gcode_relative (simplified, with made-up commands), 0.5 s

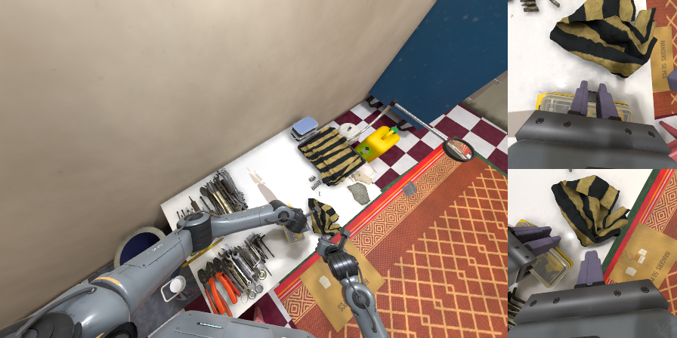R 282 -288 84, 40 -7 -91, -17 -98 -1, 0. L 360 -208 39, 18 -36 -91, -90 -44 0, 20. Base. Camera 219 9 882, 41 6 -91, 14 -99 0

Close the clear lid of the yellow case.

T2 G91 G1 X-0.8 Y-0.2 Z-0.1 A0.0 B0.0 C0.0 S26.9
